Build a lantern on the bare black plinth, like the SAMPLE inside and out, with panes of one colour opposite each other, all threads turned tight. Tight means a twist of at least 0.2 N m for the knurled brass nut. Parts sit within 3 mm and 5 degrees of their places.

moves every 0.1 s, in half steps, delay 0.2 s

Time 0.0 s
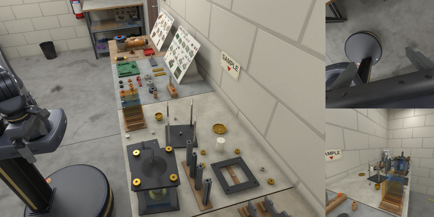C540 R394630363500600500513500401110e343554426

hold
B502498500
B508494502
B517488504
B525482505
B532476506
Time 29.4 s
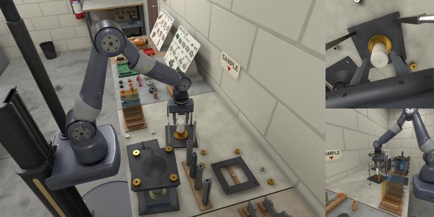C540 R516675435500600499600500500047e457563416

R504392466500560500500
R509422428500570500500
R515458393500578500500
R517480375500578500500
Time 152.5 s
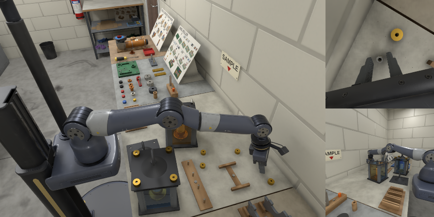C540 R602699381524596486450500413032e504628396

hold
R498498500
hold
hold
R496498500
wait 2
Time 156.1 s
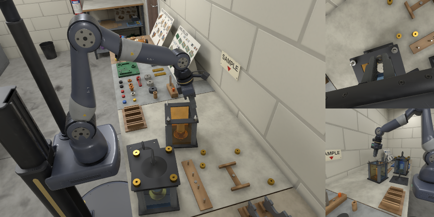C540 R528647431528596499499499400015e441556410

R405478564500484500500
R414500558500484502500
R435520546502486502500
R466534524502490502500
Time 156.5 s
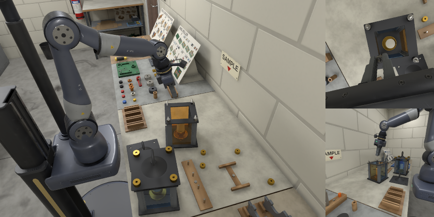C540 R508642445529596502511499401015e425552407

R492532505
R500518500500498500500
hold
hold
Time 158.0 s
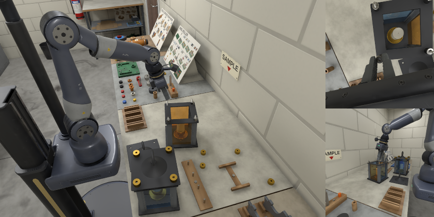C540 R501650450528596505518500402015e424552408

R500508498
R500502498
hold
hold
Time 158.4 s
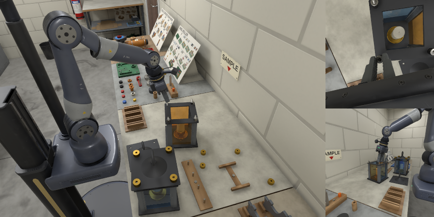C540 R501653450528596505518500402015e425552409

R500514498
R500528498
R500530500
R500520500
R498510498
hold
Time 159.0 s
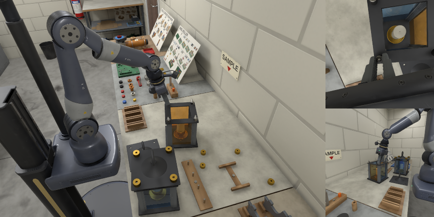C540 R501658450528596505518500402015e428553410

hold
R498502498500500502513
hold
hold
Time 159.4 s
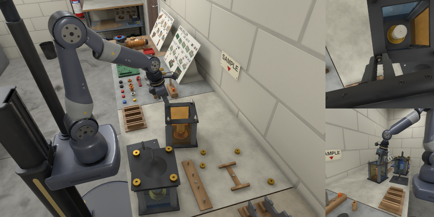C540 R501659450528596505518500402015e428553411

hold
R500494500
R500474500
R498456496500502500500
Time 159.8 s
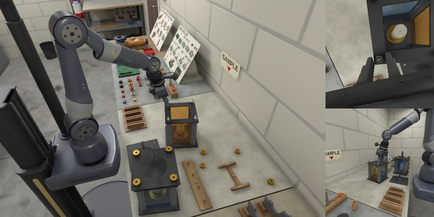C540 R501659450527596505518500402028e429553411

R489452481500516502500
R477464462500536506500
R456496437501562512500
R442530416503582516500
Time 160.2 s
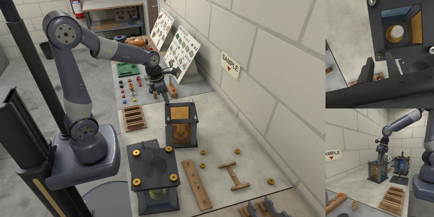C540 R500652448527596503513500401028e424552408

R434544407505592518500
R434546409507594517500
R434544411509594515500
R436546413511592513500
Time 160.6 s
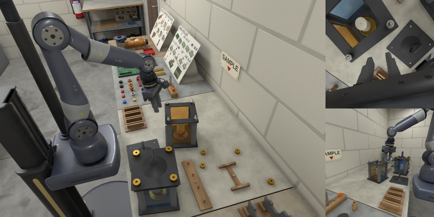C540 R489656432515599494457501410028e418552404

R441558420511586511500
R452568437510570507500
R473562462506540502500
R489550483502516500500
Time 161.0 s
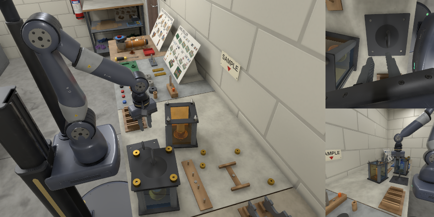C540 R475667414501600497409500458028e414552402

R498528496
R500510500
hold
hold
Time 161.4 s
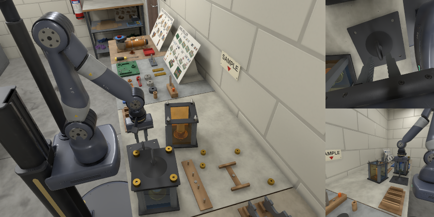C540 R471678409500600500403500476028e422552403

R500518498
R500538498
R502546500
R500542500
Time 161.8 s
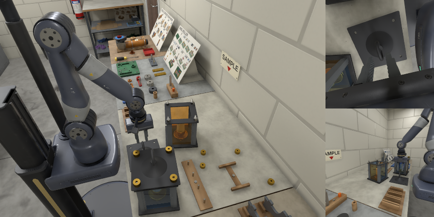C540 R471680409500600500403500476028e424552403

R500538500
R500532498
R500518498
hold
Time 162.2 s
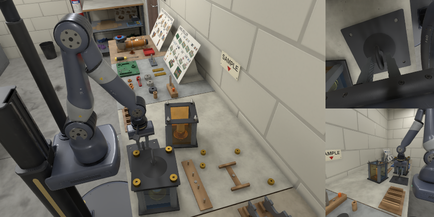C540 R471689409500600500403500476028e437554405

R498500500
hold
R500500500500500500472
hold
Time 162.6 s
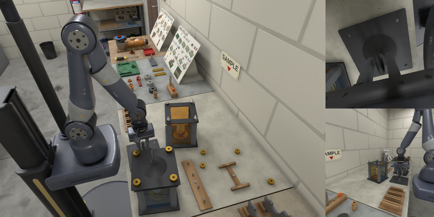C540 R471692409500600500403500476028e440555405

hold
hold
hold
hold
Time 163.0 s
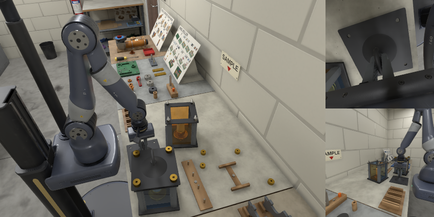C540 R471692409500600500403500476009e440555405

R500494498
R500472498
R500444500
R500410500
R500380500
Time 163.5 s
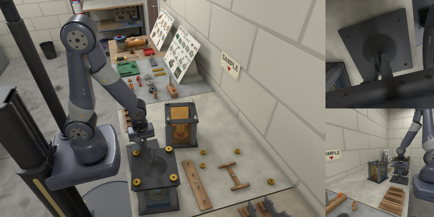C540 R471690409500600500403499476009e437555405

R500368500
R502368500
R504374500
R510376503500494500500
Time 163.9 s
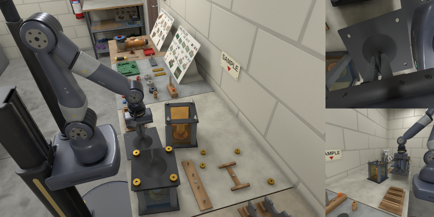C540 R471670409500600500403500476009e410552401

R537394519500468500500
R572422539500442500500
R597454555500424500500
R606476561500414500500
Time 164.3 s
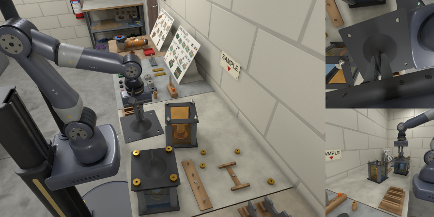C540 R474642410500600499406500466009e397553399

R606486561500410500500
R606486561502410500500
R606488559502412498500
R597494555502422498500
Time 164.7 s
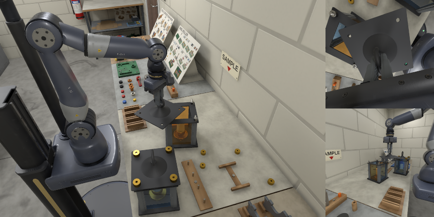C540 R495636423499600499444499417009e419552403

R564508536500446498500
R531522518500472498500
R508516503
hold
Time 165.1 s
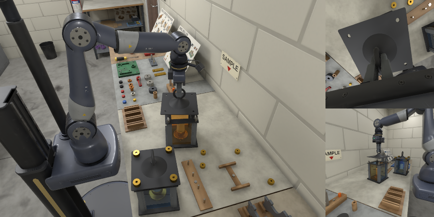C540 R515636434499600499496499400009e438555410

hold
hold
hold
hold
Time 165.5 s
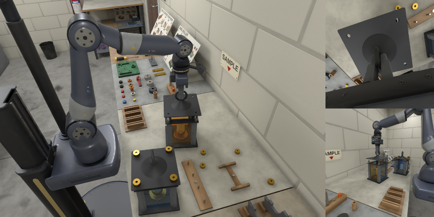C540 R516639435500600499500499400009e440556410

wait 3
R496504498
R494516498
R494518498500498502500
R498514498
R500512498500500500500
R498510498
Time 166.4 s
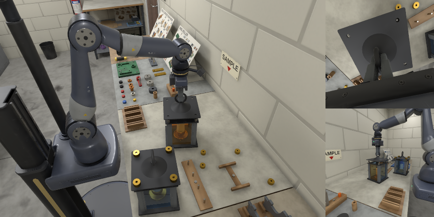C540 R516643435500600499501499400009e441556411

hold
hold
hold
R498500498500500500532
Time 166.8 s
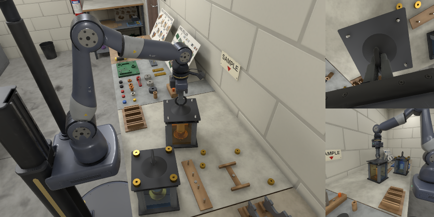C540 R516646435500600499501499400009e442556411

hold
hold
hold
hold
hold
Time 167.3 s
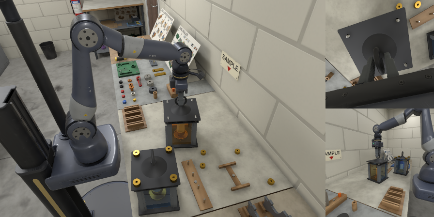C540 R516646435500600499501499400028e442556411

R498488500
R498466500
R498446498
R500434498
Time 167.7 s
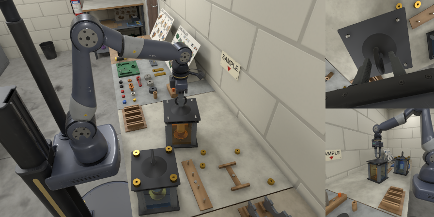C540 R516645435500600499501499400041e442556411

R505440484
R517456459500496500500
R531492434500492500500
R540532415500490500500
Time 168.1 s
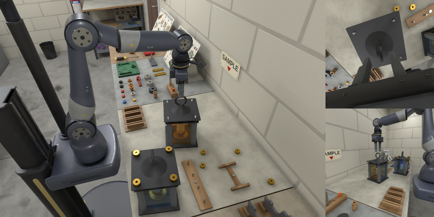C540 R516633434500600499501499400041e439555410

R543558403500490500500
R543566399500490500500
R543564401500490500500
R545562403500490498500
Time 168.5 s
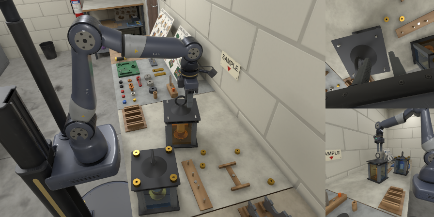C540 R524637417499600500508500400041e445557406

R540572409498490498500
R534586420498492500500
R524602445498494500500
R512616473
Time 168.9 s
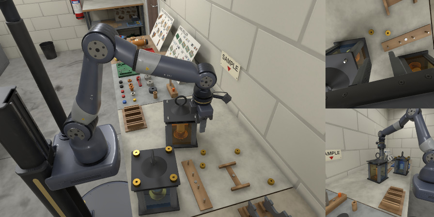C540 R534652396499600500515500401041e457562400

R502620494
R498620500500500498500
R498600502
R498570500
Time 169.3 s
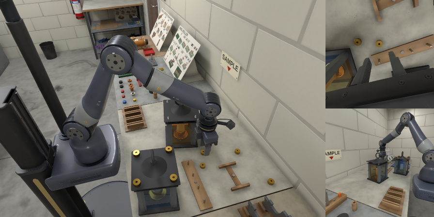C540 R537676388499600499518500402041e469570396

R498538502
R498516500
R498502500
hold
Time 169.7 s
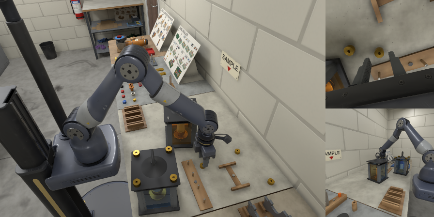C540 R537693389499600500518500402041e477577395

hold
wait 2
R498498502
hold
hold
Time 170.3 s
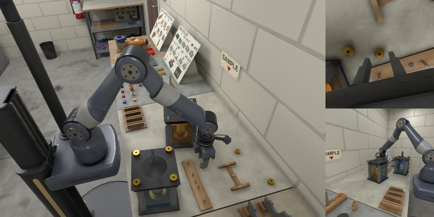C540 R537693389500600500518500402041e477577395

hold
R500516500
R500532500
R500536500
R498530498
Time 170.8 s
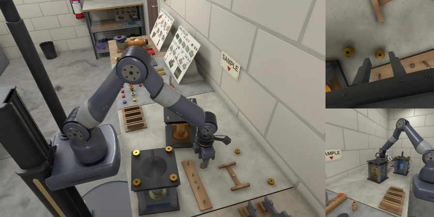C540 R537696389500600500518500402041e478578395

R498518498
hold
hold
hold
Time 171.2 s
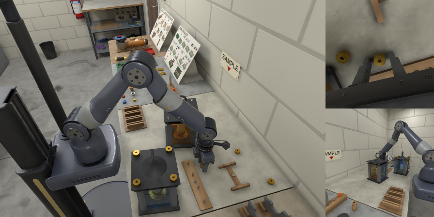C540 R538701389500600500518500402041e481581395

R498498500500500500460
hold
hold
hold
hold
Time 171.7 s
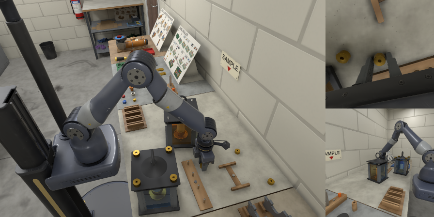C540 R537701389500600500518500402026e481581395

hold
R498484500500492500500
R498460500500478500500
R498428500500460500500
R500398500500444500500
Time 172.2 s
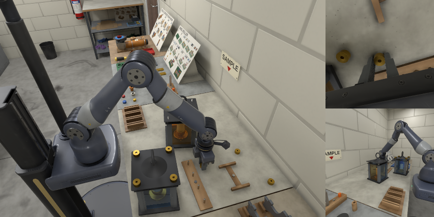C540 R538700389500600500520500402024e481580395

R499382508500432500500
R497378518500420500500
R494388532500412500500
R495396548500408500500
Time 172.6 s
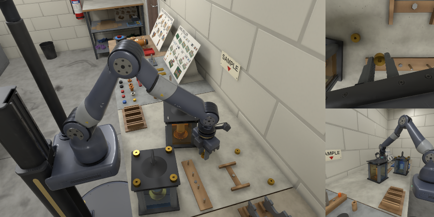C540 R538680389500600500557500418024e471571396

R492414562500408502500
R491430574500406502500
R490444584500406500500
R490454594502408500500
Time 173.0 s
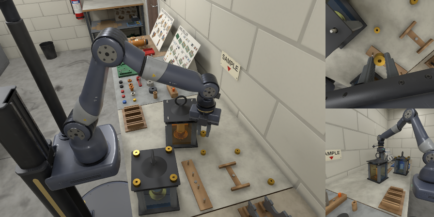C540 R536657399500600499596500472024e460564401

R489464599502406500500
R489468601500408500500
R489470607500406500500
R489472607502406500500
